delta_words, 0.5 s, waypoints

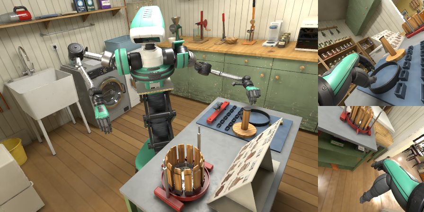R -384 672 962, -1 100 0, 41 0 -91, 96, tips 15 -12 123, 21 105 125, 4 106 125, -12 107 122, -28 104 102. L 580 717 1165, -4 73 -68, 4 68 73, 20, tips 15 -30 125, 23 -64 126, 7 -65 125, -10 -41 66, -22 -39 60. Base. Camera 808, -5 50 86, 99 10 0

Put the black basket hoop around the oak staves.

R right 0t500500500i500501500m500500500r500500500l500500500 L left 1 down 64 away 9 tipaway 0 open 1t500500500r500500500l500500500 B500500500
